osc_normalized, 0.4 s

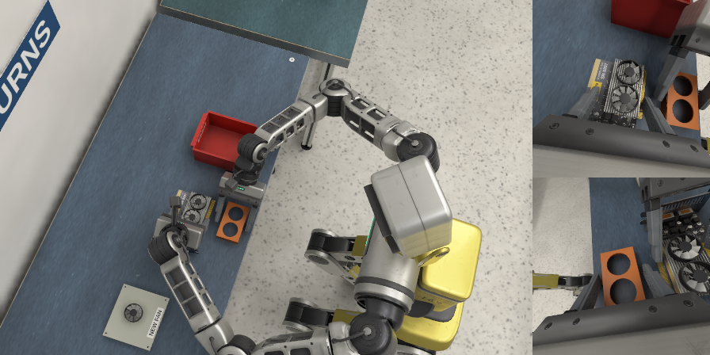R 429 16 16, -1 71 -70, 100 3 1, 72. L 535 46 18, 2 -63 -78, -100 -3 0, 75. Base. Camera 275 449 1377, 8 -39 -92, -94 -32 6

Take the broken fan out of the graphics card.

[0.064, -0.052, 0.271, -0.018, -0.002, 0.000, -0.32, 0.000, 0.000, 0.000, 0.000, 0.000, 0.000, -0.36, 0.000, 0.000, 0.000]
